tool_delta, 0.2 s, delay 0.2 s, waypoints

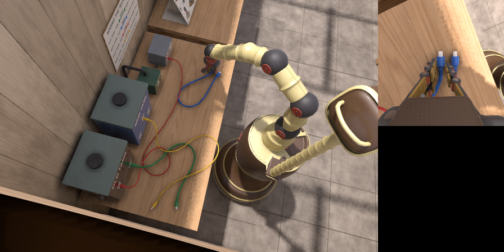R 228 1410 938, 16 96 21, 81 0 -58, 20. Base. Camera 1454, 5 93 36, 100 -5 0

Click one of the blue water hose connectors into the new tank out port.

R452497435511510463480 B500500500
